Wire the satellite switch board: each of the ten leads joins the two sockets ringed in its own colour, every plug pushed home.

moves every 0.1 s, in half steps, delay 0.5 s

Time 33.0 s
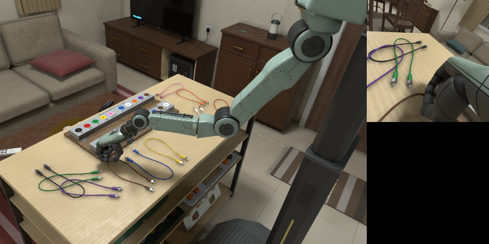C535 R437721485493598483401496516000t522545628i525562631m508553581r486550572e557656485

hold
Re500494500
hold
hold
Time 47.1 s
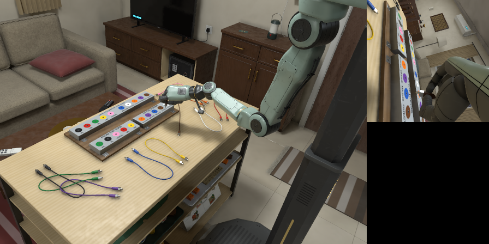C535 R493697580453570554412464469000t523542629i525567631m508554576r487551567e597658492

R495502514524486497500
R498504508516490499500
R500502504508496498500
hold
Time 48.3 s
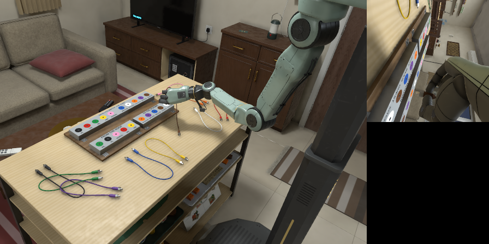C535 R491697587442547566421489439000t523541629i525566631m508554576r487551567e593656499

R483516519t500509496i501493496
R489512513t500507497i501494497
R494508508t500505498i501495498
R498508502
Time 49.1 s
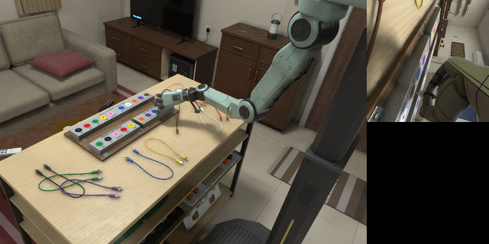C535 R485706594444549567421493439000t523542629i525566631m508554576r487551567e586653508

R500504500
R500504500
Rt501507497i501494497
Ri501493496
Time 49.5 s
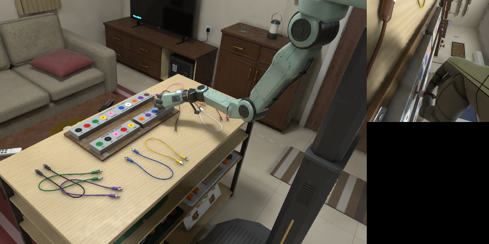C535 R485708594444549567421493439000t522542629i525567631m508554576r487551567e586653509

Rt502509496i502492496
Rt502512494i502489494
Rt503517491i503485490
R500504500t503518491i503484490
R500508500
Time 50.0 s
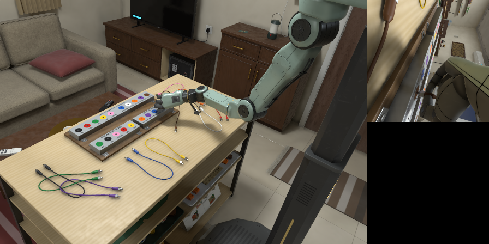C535 R485709594444549567421493439000t522542629i525567631m508554576r487551567e586652509

R500512500i503483490
hold
hold
hold
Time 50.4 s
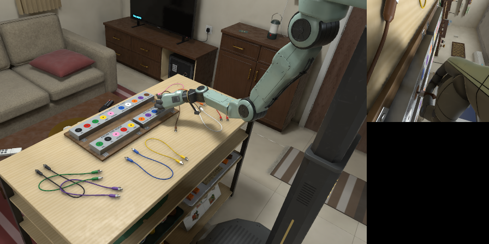C535 R485709594444549567421493439000t522542629i525566631m508554576r487551567e586652509

R502508498
hold
hold
hold
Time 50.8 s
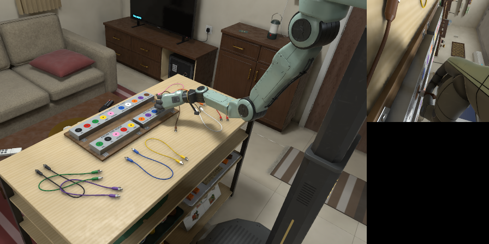C535 R485709594444549567421493439000t522543629i525567631m508554576r487551567e585652510

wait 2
R502514498t504519489i504481487
R502518500t504521488i505480486
R504520500
R504524498i505479486
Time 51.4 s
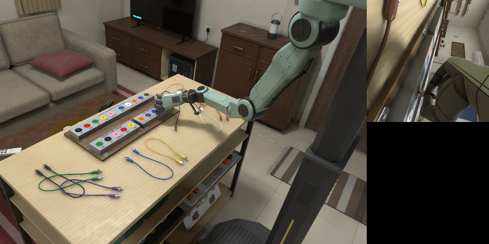C535 R485709594444549567421493439000t522543629i525567631m508554576r487551567e585652510

R504528498
R506530498
R506530496
hold
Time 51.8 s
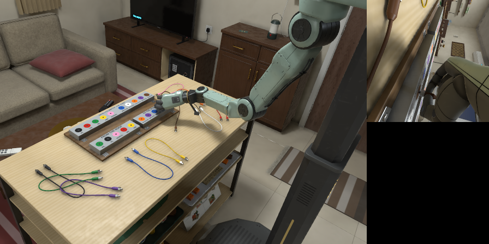C535 R485710594444548567421493439000t522543628i525567631m508554576r487551567e585652510

R504522496
R504516496
R502510498
hold
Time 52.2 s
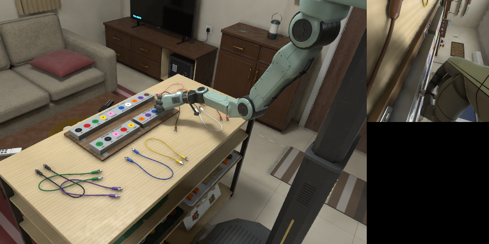C535 R485710595443548567421492439000t521544628i524567631m508554576r487551567e585651511

hold
R502504498t503517491i504482489r499501500
R502498500t502513493i503486492m500501499r499501499
R502494500t502509495i502490494
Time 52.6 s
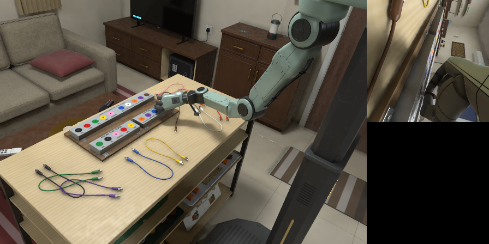C535 R485711594444549567421493439000t522544628i525567631m508554576r487551567e585652510

R502488500t501507497i501492496
R502484500t500505497i501493496
R500480502t500504497i501494497r500500501
R500482502t499504498i501495498m500499501
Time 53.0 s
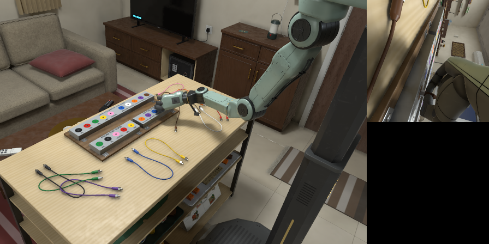C535 R485711594444549567421493439000t522543629i525567631m508554576r486552567e585652510

Rt499503498i501496498m500499502r501499502
Rm500499503r501499502
Rm500499503r500499503
Rt498503499i500497498m500499503r500499503
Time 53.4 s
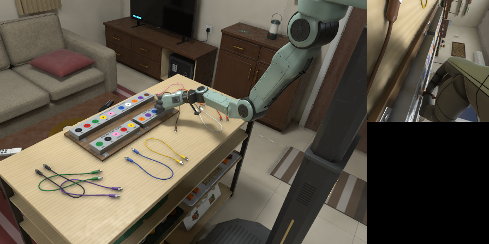C535 R485710594444549567421493439000t523543629i524567631m508555575r486552566e586652509

R500498500m500500503
R502500500t499502499i500498499m500500502
Rt500501500i500499500m500500499r500500499
Rt501500500i501500500
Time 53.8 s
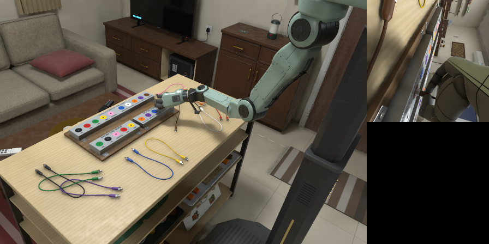C535 R485708594444549567421493439000t523542629i525567631m508553577r487551569e586653509

R500500500t501499500
Rt500498500i500501500
Rt500498500i499501500
Rt500496500i499503500
Ri499505499
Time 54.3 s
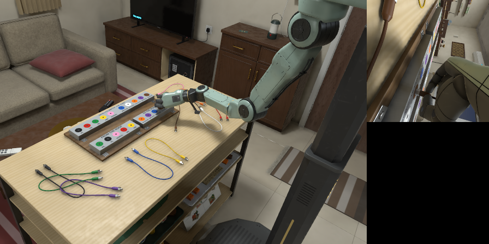C535 R485708594444549567421493439000t523542629i524567632m508553580r486550571e586653509

Rt500498500
Rt500501500i500504499m500500504r500499504
R502500496t500501500m500500507r500499506
R513494485t499500500i500502500m500500507r500499506
R524486469m499500506r500499505
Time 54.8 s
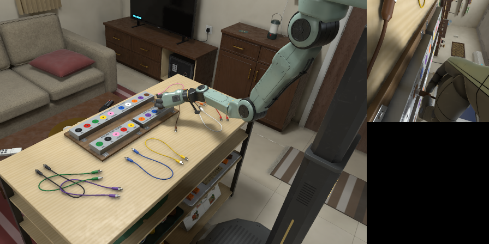C535 R485708594444549567421493439003t523539629i524570632m508553579r486550570e586653509

R530472460m499500504r500499504
R532460458
R532464464498500500500
R528478470496500500500m500500501
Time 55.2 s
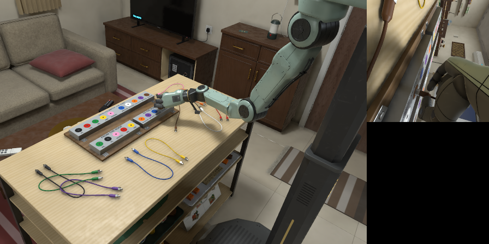C535 R486708594444549567421493439006t523539629i524575631m508552584r486549575e586653509

R517492483486504495500
R508500492476508493500
R504500498472510492500
R506504496469510490500
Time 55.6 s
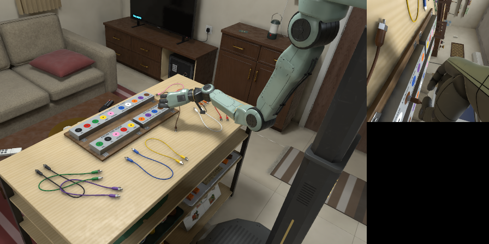C535 R492701585444549567421493439007t522538629i524576631m507552589r487548579e593656499

R506506496467510490500
R508508496467510490500
R508508496467510488500
R508510496465510488500
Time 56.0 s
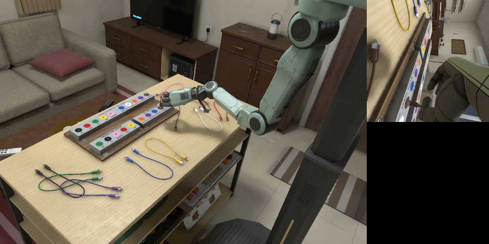C535 R496700581450562561418488444007t522538629i524576631m508552589r486548580e596657495

R508512494465510490500
R508512494467510490500
R510512495467510490500
R510512497467510488500
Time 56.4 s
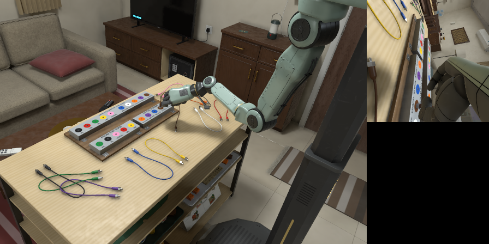C535 R498702580459579546413482455007t522538629i524576631m508552589r486548580e593656499

R508514496467510488500
R508512496467512490500
R510512495467512490500
R510512495467510490500
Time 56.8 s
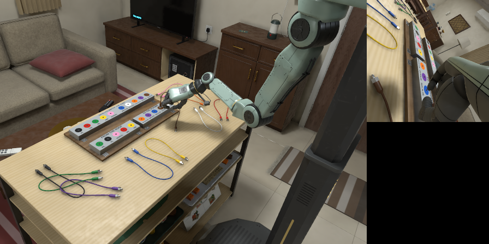C535 R500705578468590529409478466007t522538629i524576631m508552589r486548580e591655503

R508514494467510490500
R508514494467510488500
R510512497469510488500
R510512495469510490500
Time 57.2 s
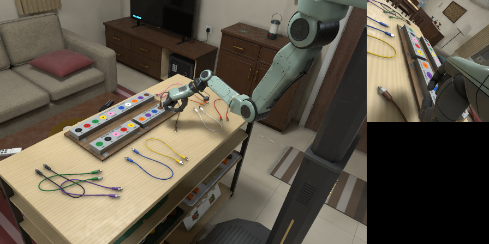C535 R503708576477597507405479479007t522538629i524576631m508552589r486548580e588653509

R510512495467510490500
R510514495467510490500
R510514495467510490500
R508514494469510490500
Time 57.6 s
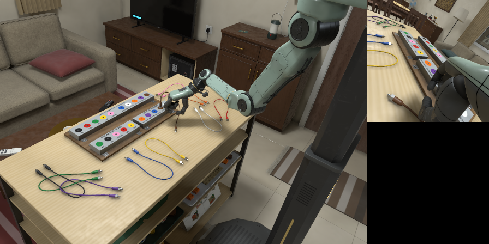C535 R505712574485597483402483492007t522538629i524576631m508552589r486548580e585650516

R506510496476508491500
R506506496482506493500
R504502498
R500500500498500500500
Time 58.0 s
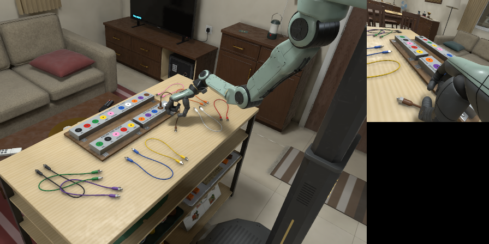C535 R508714571489591460401490503007t522538629i524576631m508552589r486548580e583646523

hold
hold
R499514484500496500500
R500528466500492500500
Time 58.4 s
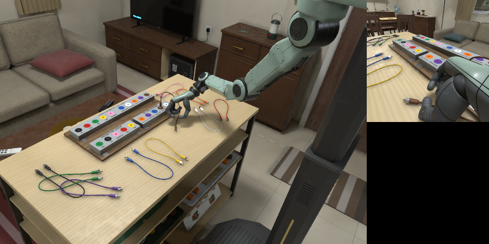C535 R510716570492583445401497510007t522538629i524576631m508552589r486548580e581642530

R498536458500492498500
R498536460502492498500
R500530470500494500500
R501524484
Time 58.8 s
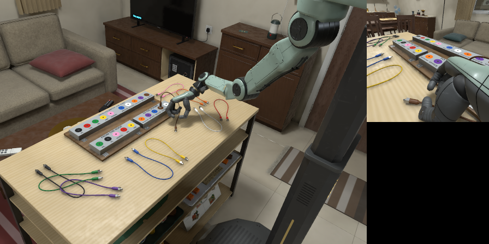C535 R509716569492583445401497509007t522538629i524576631m508552589r486548580e580641531

R500522496
R498520498
R500514498
Ri500498500
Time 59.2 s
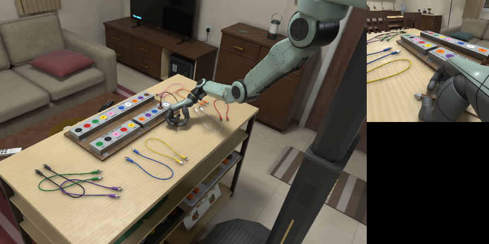C535 R509724561496583444400498503007t522538629i524576631m508552589r486548580e579642528

Rt499503501i501495500
Ri500495500
Ri500495500
Ri500495500
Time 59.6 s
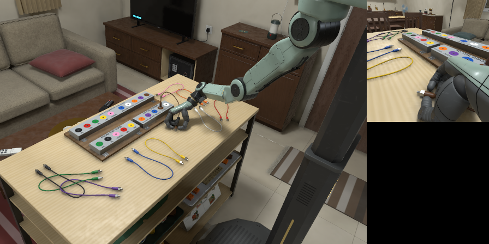C535 R509727560496583445400497503007t523538628i524576631m508552589r486548579e578641530

Rt498502501i501495500
Rt498503501i500499500
Rt498501499i500497498
Rt498506497i501493496m500500497r500501498
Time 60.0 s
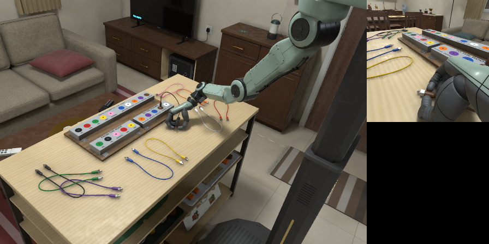C535 R509727560496584445400497502003t524540628i524571631m508552589r486548579e578641529

Rt499510495i502489494m500500496r500500496
Ri502489495
R502504496t499511496i502490495m500500496r501500496
R502496494m500500496
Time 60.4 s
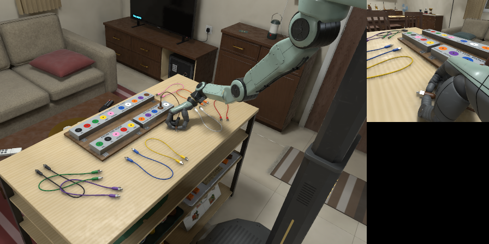C535 R509727560496584445400497503001t524541629i525568631m508552589r486548579e578641529

R502486496i502490495r500500497
R500476498498500500500m500500496r500501497
R500470500t500507496i501493496r500501497
R500474498t500504498i501495498m500500496r500501497
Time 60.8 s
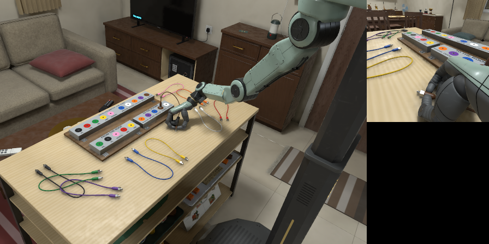C535 R509727560496584446400497503000t524541628i525566630m508552586r486548576e578641529

R500484500m500500497r500501497
Rm500501497r500501497
Rr500501498
hold
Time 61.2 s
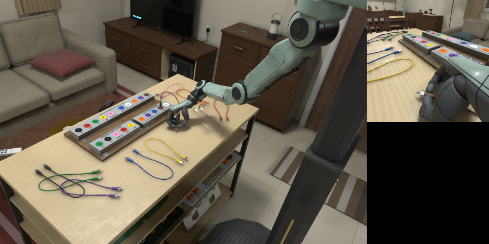C535 R509724559496583445400497503000t523541629i525566631m508552581r487549572e580643527

R500496500
R494480498502500498500
R488462495506500496500
R482444493510500497500t500506497i501495497r500501500
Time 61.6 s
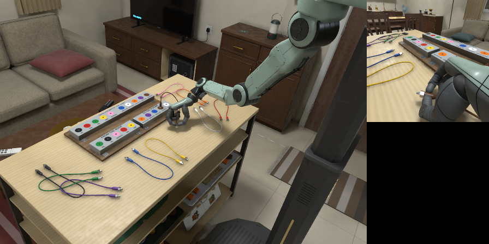C535 R509721559496583444400497503000t523541629i525566631m508553577r487551568e581645525

R480432491510500495500t500507497i501494496
R479426489512502493500t500509496i501492495m500501500
R475418489514504493500i501491495
R473410488516504495500t501511495i502490495
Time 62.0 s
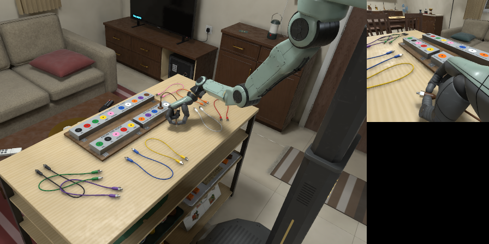C535 R508718559497584445400498503000t523541629i525566631m508553576r487551568e581645524

R471406488518504493500
R469404490520506493500t501512494i502489494
R462404494520506493500
R456408498521506491500
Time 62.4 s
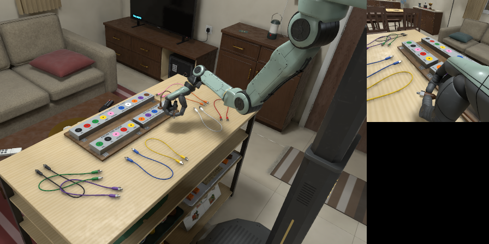C535 R504703558500589454400502504000t523541629i525566630m508554576r487552568e582649517

R448414503522508493500
R439420509522508493500
R433426514522508493500
R427432520522510495500t501512495
